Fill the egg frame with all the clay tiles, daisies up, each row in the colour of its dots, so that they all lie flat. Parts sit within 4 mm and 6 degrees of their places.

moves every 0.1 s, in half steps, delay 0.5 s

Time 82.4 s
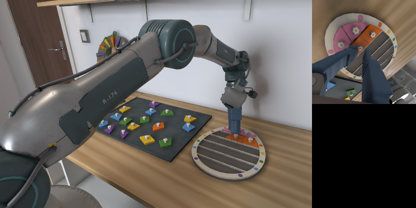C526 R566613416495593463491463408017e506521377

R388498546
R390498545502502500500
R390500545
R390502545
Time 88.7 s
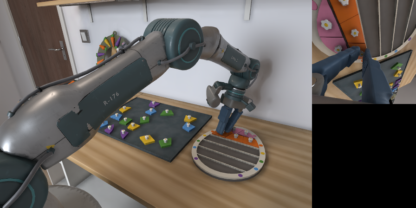C526 R556619425468594488414466462013e510523374

hold
hold
hold
R498478498
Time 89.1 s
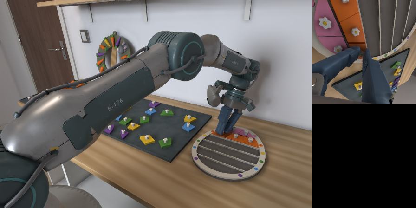C526 R555620426466593484415463464012e510528375

R494460501
R477456512502504498500
R453470527502508498500
R425478548500512500500
R404480564500514500500
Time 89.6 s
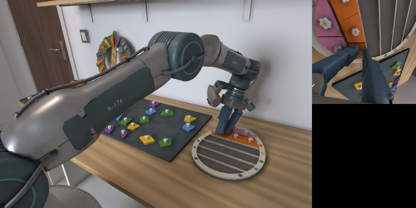C526 R555620425466593485415462464017e510527375

R393484571500516500500
R389486572502516500500
R391492572502518500500
R393494571502518500500
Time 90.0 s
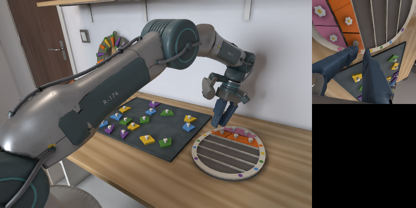C526 R549613429466593486413463467017e507521376

R393496571502518500500
R393498571502516500500
R391498572502516500500
R393498571502516500500
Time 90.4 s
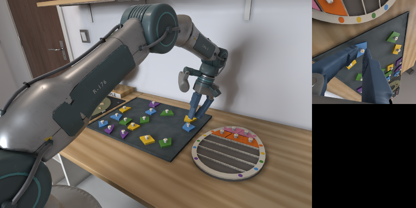C526 R528610444465593490410464476017e496513381

R393496571502518500500
R393498571500518502500
R393500571502518502500
R393502571502516500500
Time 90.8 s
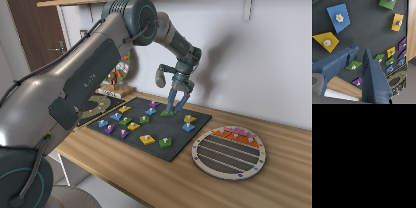C526 R506610459465594494407465488017e485509387

R393504571502516500500
R395508569502516500500
R406512562502516500500
R421514552502514500500
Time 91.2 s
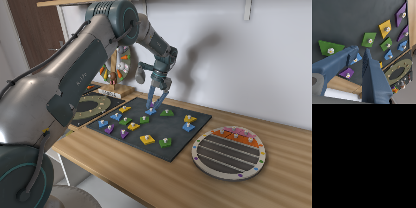C526 R484611474465594498406465499017e474509393

R445514536
R466510520502504502500
R485504508
R492498501500502500500
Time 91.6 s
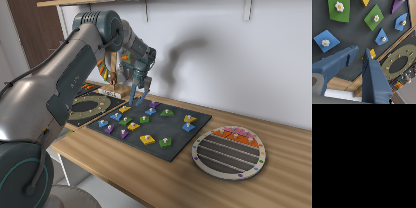C526 R460613490466594503407466511017e460516401

hold
hold
R500498498
hold
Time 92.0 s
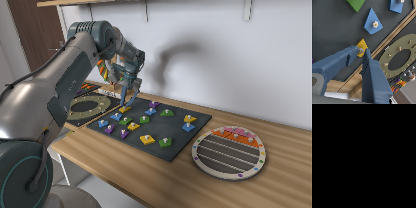C526 R452616495466594505407466515017e456520404

hold
hold
R494510499502500500500
R492522499
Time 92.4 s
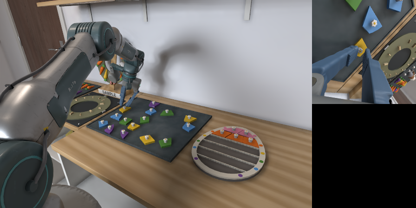C526 R451616495466594505407466516017e456521404

R492524497
R496514498
R498504496
R500500496502500500492
hold
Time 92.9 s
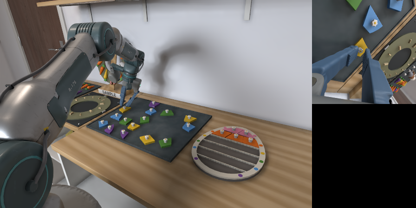C526 R451617495466594505407466515017e456521404

R500496498
R498496498500500500500
R498494498
R498478498500500500495
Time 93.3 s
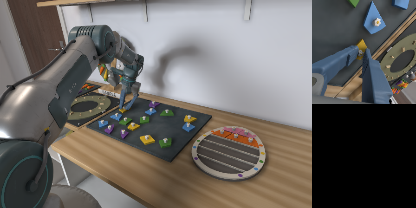C526 R450621495466594505407466515017e455523405

R503460494500502500504
R520458480500508500500
R542470463500516500500
R572476442498524500500
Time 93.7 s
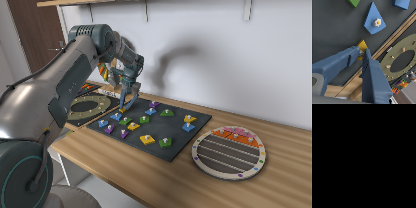C526 R450621495466594506407466515013e455523405

R593478426498532498500
R604480417498536498500
R604484415496538498500
R604488417496536498500
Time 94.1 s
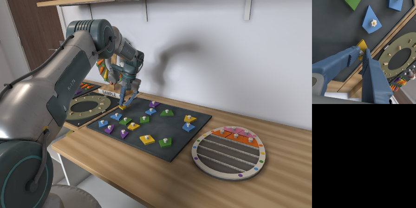C526 R452615494466594507408466517013e456518403

R604492417496536498500
R604494417496536496500
R604494417496538496500
R604494417496538498500
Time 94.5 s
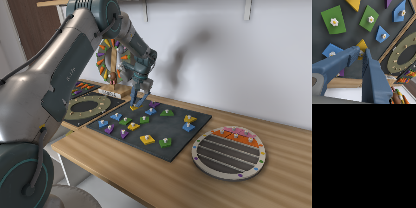C526 R469611481468594513413466536013e464503393

R604494417498538498500
R606496417496536498500
R604494417496536498500
R604496417496536500500
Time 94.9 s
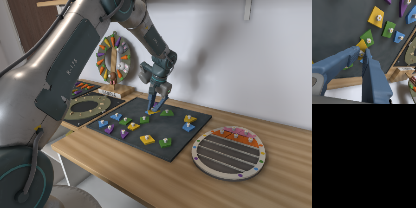C526 R491610465473594518426467558013e474493383

R604496415498538500500
R606496417498538498500
R606496417496536498500
R604498417496536500500
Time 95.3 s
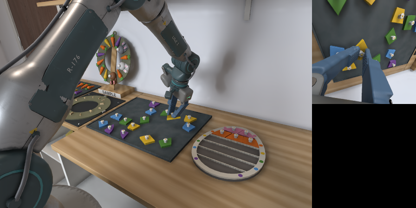C526 R513609449479595523444469577013e482488373

R604500415496538500500
R604502415496538500500
R602506417498536500500
R593510426498532498500
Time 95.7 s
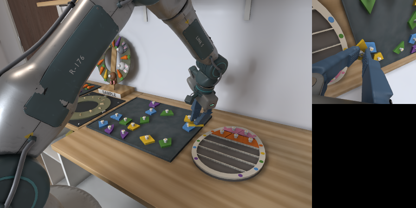C526 R535609432485595526466470589013e491487363

R578512436498528498500
R552510456498520498500
R531508473498512500500
R513502487
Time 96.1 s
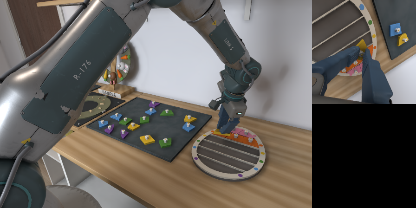C526 R557610415491596527491472596013e501489354

R504500496
R500498498500500498500
hold
R498496498
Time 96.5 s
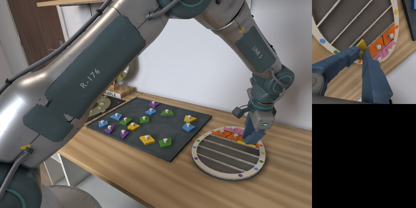C526 R574612403496596527510473596013e508493349

hold
hold
hold
R498508500502500500500
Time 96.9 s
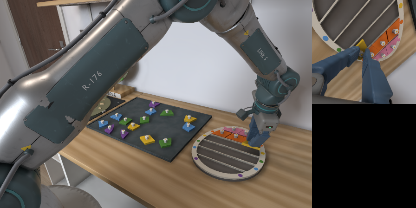C526 R576613401497596526512474596013e509494348

R498518500
R498524498
R498518498
R498510498
R498506498
R502502500
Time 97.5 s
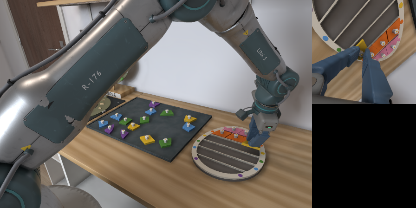C526 R575614402497596527512474596013e510495348

R504500502502498498500
R502500502511498491500
R498502498521500486500
R500502496517502488500
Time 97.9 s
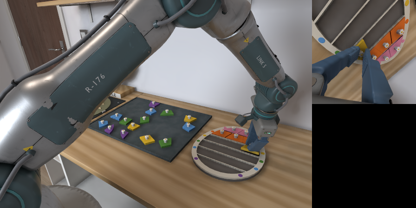C526 R575618402497596527512474596013e511496349

R499502494508500495510
R500498496500500498504
hold
R498496498500500500500
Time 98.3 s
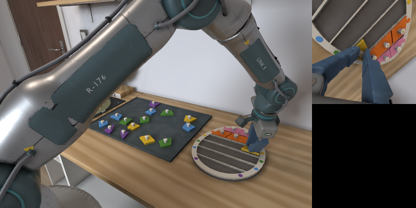C526 R576619402499596529511471595013e511496349

hold
hold
R498498498
hold
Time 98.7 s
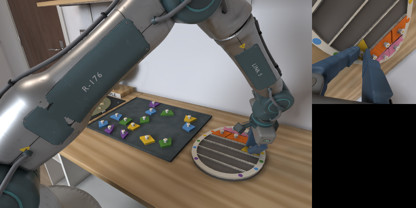C526 R576620402505593537509463592013e510494347

hold
R498480498
R494462503
R482454520500500500500
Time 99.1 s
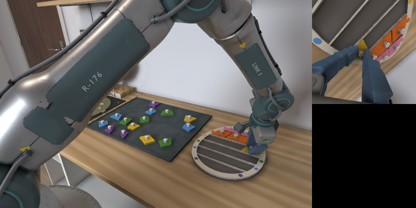C526 R576620402505593537509463592017e510494346

R464462544
R445472574498502500500
R430480598
R421488607498502502500
R419494607
R421498607
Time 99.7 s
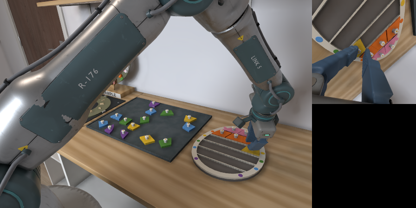C526 R575614403505593537510463592017e508491346

R421500607500502500500
R421502607
R422504605500502502500
R429510594
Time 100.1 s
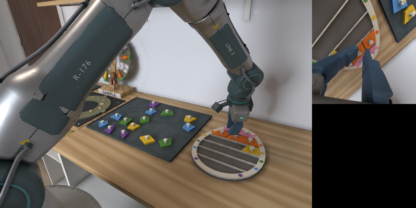C526 R562610421505594535511465593017e499488355

R442516578
R459518552500500500500
R475514531
R487506513
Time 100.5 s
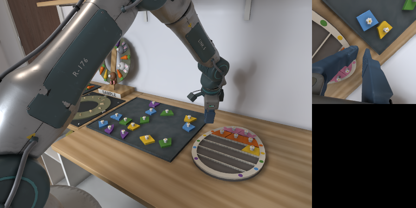C526 R545611443505594534512466593017e491490367

R494500505
hold
R498498498
hold
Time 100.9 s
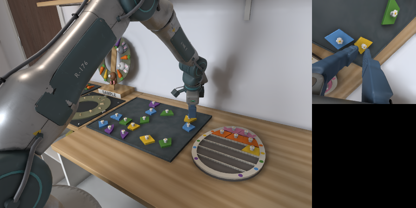C526 R533615460504594533513467593017e486495377

hold
R498510502
R499522506500502500500
R500524504
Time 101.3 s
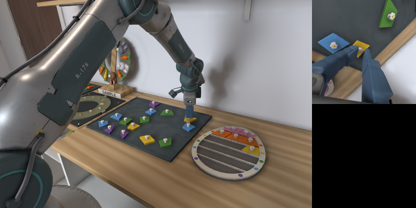C526 R532616462504594533513466593017e485496378

R500514500
hold
R498498498502500500492
R498496498
hold
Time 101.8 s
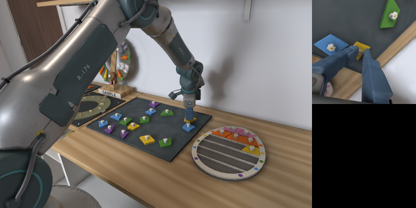C526 R531619463504594533514467593017e486498379

hold
R500494498
R498478498
R501460494500500500495
